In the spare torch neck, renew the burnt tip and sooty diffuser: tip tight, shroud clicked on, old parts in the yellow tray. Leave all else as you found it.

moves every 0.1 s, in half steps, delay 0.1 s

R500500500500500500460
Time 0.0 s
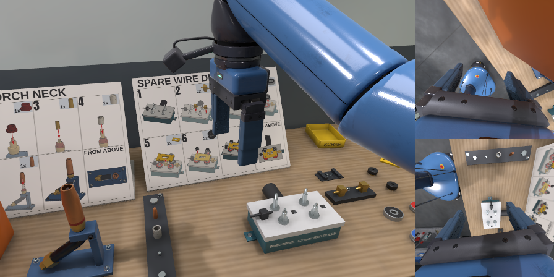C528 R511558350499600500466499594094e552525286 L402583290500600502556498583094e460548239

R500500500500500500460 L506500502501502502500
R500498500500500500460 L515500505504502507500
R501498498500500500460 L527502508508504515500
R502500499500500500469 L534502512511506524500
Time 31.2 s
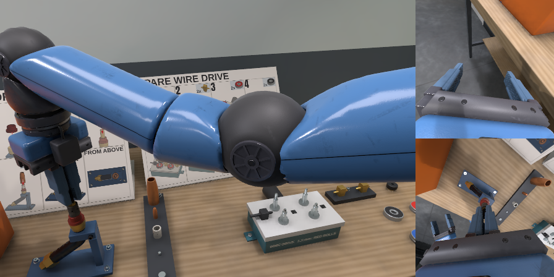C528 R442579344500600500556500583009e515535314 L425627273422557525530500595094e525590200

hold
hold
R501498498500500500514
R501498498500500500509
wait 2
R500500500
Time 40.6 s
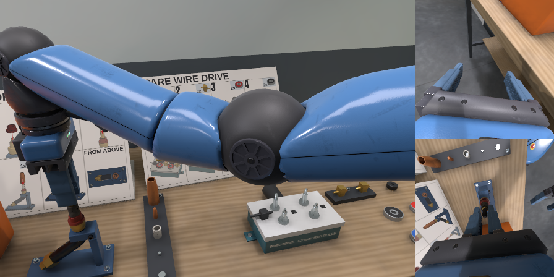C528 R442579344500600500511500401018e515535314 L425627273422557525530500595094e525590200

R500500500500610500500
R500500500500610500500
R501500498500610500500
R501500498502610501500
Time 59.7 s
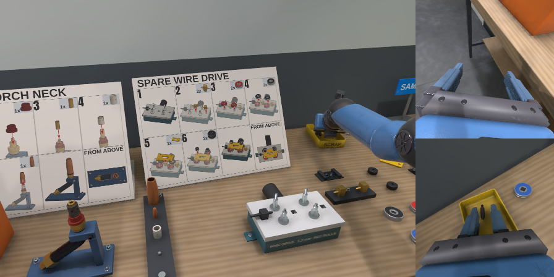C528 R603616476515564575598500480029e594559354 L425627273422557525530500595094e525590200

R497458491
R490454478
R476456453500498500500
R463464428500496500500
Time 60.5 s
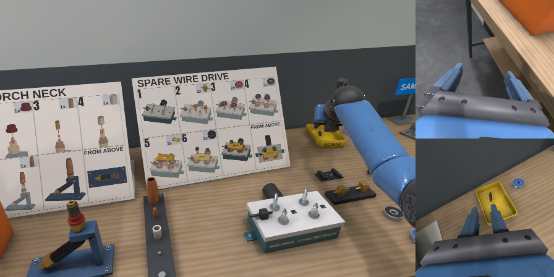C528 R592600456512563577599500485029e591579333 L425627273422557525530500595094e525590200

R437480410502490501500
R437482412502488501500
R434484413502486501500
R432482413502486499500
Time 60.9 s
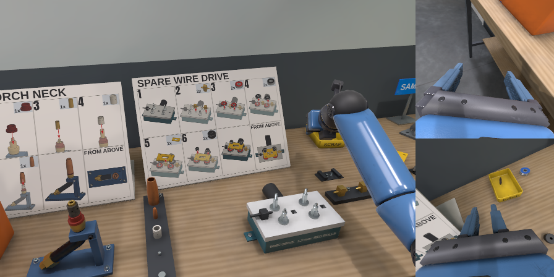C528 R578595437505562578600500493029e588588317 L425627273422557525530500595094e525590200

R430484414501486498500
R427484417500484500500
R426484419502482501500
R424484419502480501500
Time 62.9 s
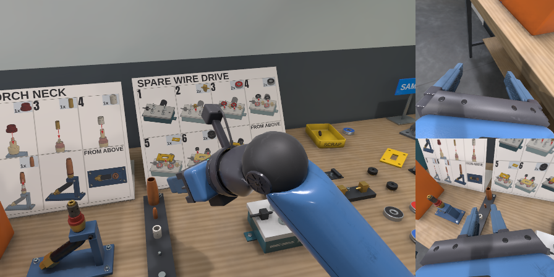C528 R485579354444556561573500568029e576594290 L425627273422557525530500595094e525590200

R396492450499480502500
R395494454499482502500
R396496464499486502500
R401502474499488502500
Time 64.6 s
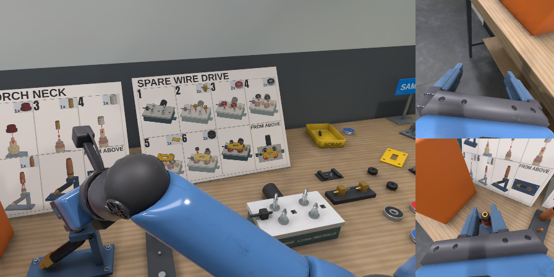C528 R440584345432554549558500582025e550583295 L425627273422557525530500595094e525590200

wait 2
R500498500500500500494
R500486500
R502470501
R502454499
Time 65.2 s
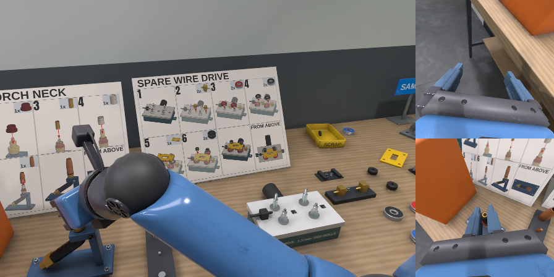C528 R440583346432554549558500582017e550583295 L425627273422557525530500595094e525590200

R508446502
R534456510498504499500
R565474521498508499500
R586488532500512500500
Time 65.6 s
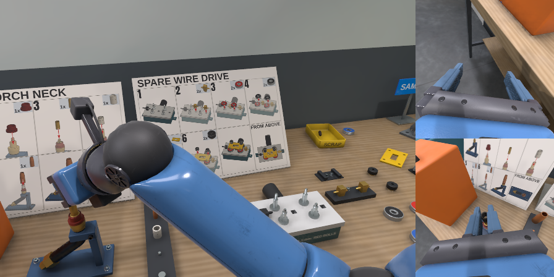C528 R445572347432555550559500580017e550583296 L425627273422557525530500595094e525590200

R601494541501514498500
R605500546499516498500
R604504550499518498500
R601506551499520498500
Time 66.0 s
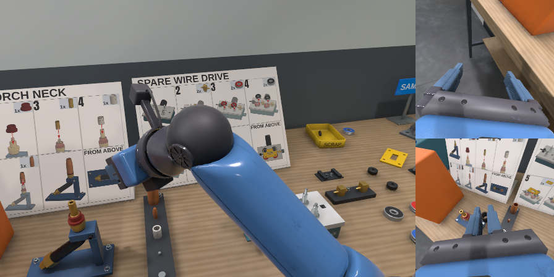C528 R464571354437555555566500575017e559587297 L425627273422557525530500595094e525590200

R603508554499522498500
R602508558501522498500
R601508560501522498500
R599510561498524499500
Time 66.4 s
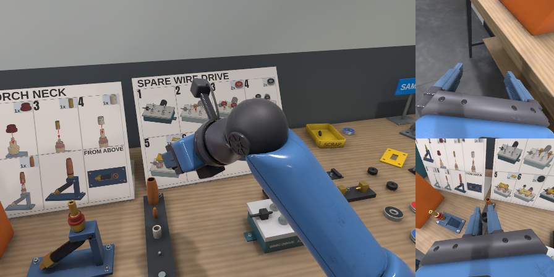C528 R486573366447556563577500564017e570591296 L425627273422557525530500595094e525590200

R598512563498524499500
R596512564499524498500
R593510566499526498500
R593512566499526498500
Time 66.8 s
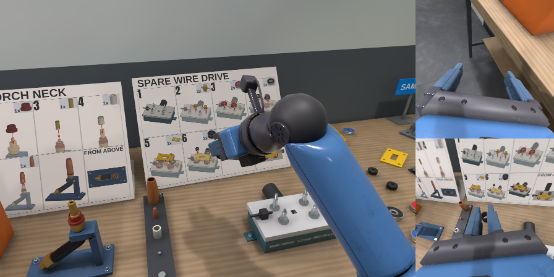C528 R508575379459558571587500550017e577593297 L425627273422557525530500595094e525590200

R594514568499526498500
R592514569498524499500
R589512571498524499500
R589512573498524499500
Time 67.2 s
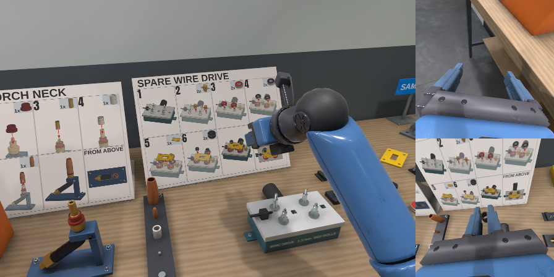C528 R529578394473559576594500533017e581593299 L425627273422557525530500595094e525590200

R586514574498524499500
R584516573498524499500
R584514575498522499500
R581514577499520498500
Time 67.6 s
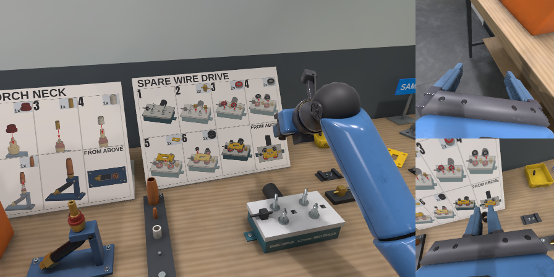C528 R548581410487561578599501515017e583592305 L425627273422557525530500595094e525590200

R579516578498520499500
R579516578498518499500
R576516579498518499500
R574518581498516499500
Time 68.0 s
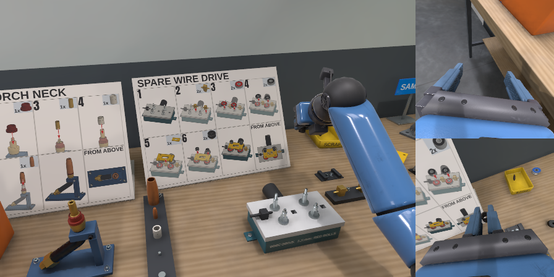C528 R566585427499562578600500501017e585589314 L425627273422557525530500595094e525590200

R573518583498514499500
R571518584500514500500
R568520585500514500500
R564522586500512500500
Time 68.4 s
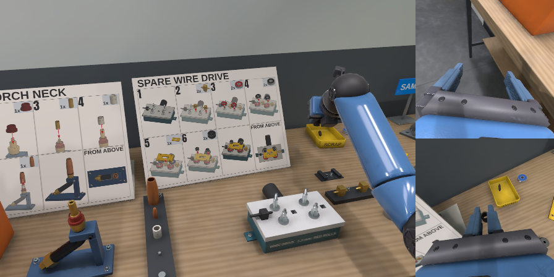C528 R585590447509563577599500488017e589581330 L425627273422557525530500595094e525590200

R561522587500510500500
R555524581498508499500
R548524575498508499500
R535524557
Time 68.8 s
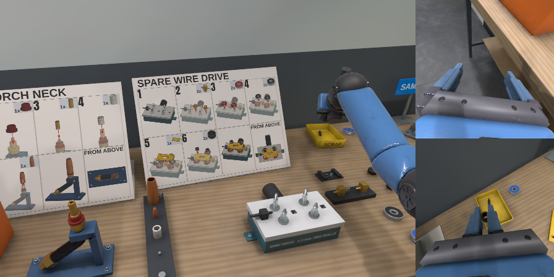C528 R598595465515565575598500480017e593570344 L425627273422557525530500595094e525590200

R521520535502502501500
R507516517
R500510506500500500500
R498508501
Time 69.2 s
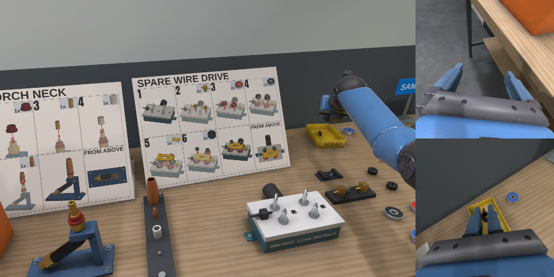C528 R603600472516564575598500479017e594566348 L425627273422557525530500595094e525590200

hold
hold
hold
R502506492
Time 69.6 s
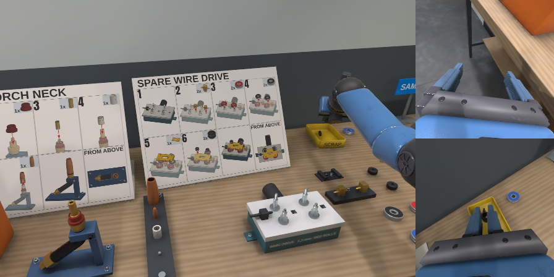C528 R603600472516565575598500479017e594566348 L425627273422557525530500595094e525590200

R503514482
R506524475
R506532473
R504542480
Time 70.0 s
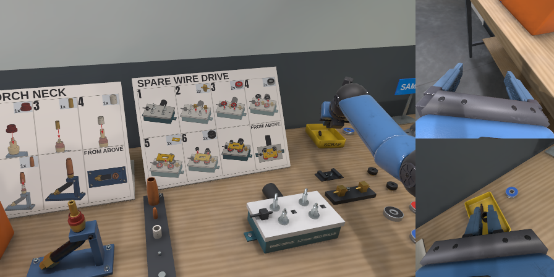C528 R604604468516565575598500479017e594569345 L425627273422557525530500595094e525590200

R500542492
R501536498
R501528498
R501518498
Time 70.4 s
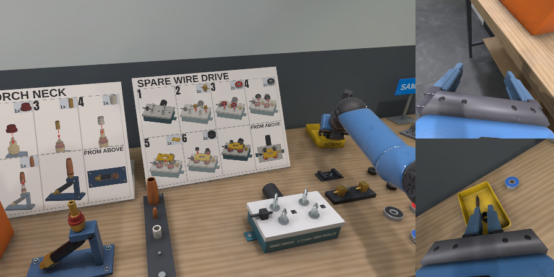C528 R604613466516564575598500479017e595572343 L425627273422557525530500595094e525590200

R500510500
R500504500
hold
hold
R500500500
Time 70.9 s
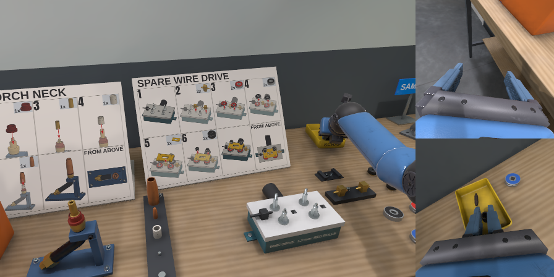C528 R604615466516565575598500479017e595572343 L425627273422557525530500595094e525590200

R500500500500500500515
R500500500500500500513
hold
hold
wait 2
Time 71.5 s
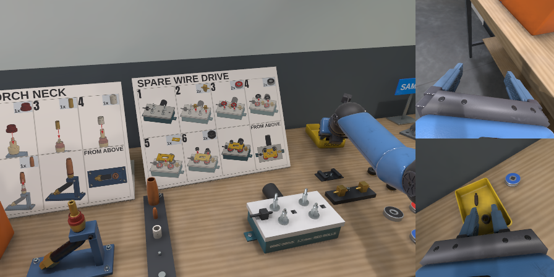C528 R604615466516565575598500479030e595572343 L425627273422557525530500595094e525590200

R500496500
R500482500
R499468498
R494450492
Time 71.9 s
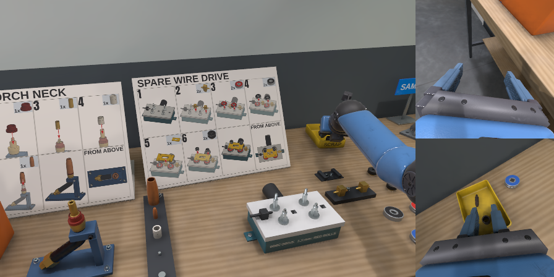C528 R604613466516564575598500479030e595572343 L425627273422557525530500595094e525590200

R488436484502498501500
R470436460502496499500
R453446436501492498500
R443458420500490500500
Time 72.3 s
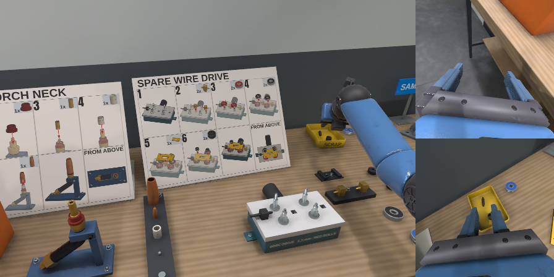C528 R599600460515564576598500481030e593576338 L425627273422557525530500595094e525590200

R437468416502490501500
R434478415502488501500
R434482415500488500500
R432486415501486498500
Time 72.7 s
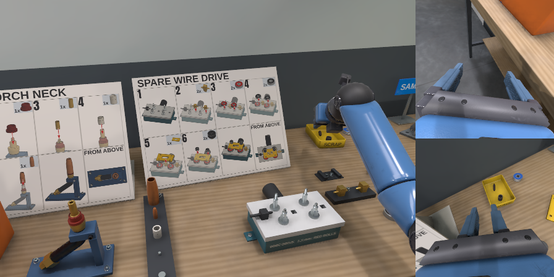C528 R585593441508563577599500489030e590585324 L425627273422557525530500595094e525590200

R430488414502486499500
R430490414502484501500
R428492414502484501500
R428494414500482500500
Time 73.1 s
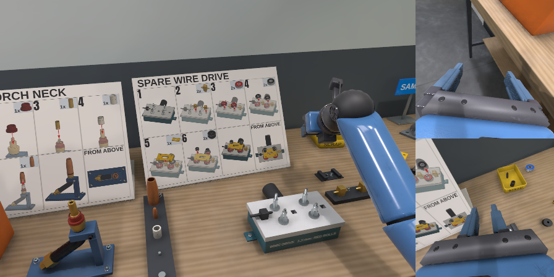C528 R569590423500562579600500501030e588591310 L425627273422557525530500595094e525590200

R427496415500480500500
R425500417502480501500
R423500416502478501500
R423500416502476501500
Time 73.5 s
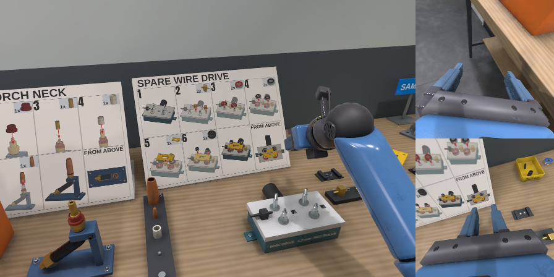C528 R553589404488561579599500515030e588594297 L425627273422557525530500595094e525590200

R421502416502476501500
R420506418501476502500
R418506417501474502500
R418508419502472501500
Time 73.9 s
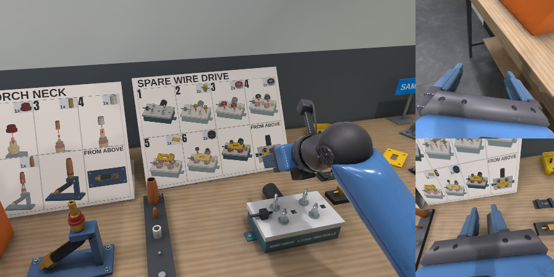C528 R534590384472559576594500535030e592596285 L425627273422557525530500595094e525590200

R415510420502472501500
R413514422499470502500
R412514424501470502500
R411518427501472502500
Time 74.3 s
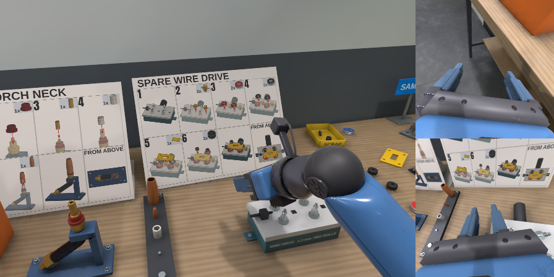C528 R517591369458558570586500551030e594596282 L425627273422557525530500595094e525590200

R408522431499472502500
R404526438500472500500
R403532446502476501500
R406538465501480502500
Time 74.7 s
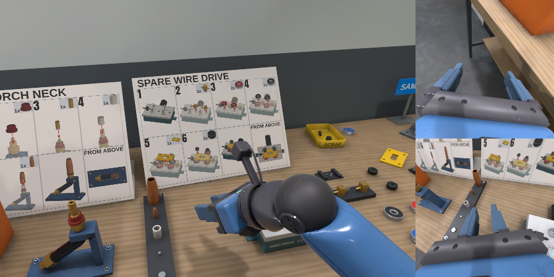C528 R497596355445557561574499567030e593596282 L425627273422557525530500595094e525590200

R415542483499486502500
R437536500499492502500
R460528509
R478518510
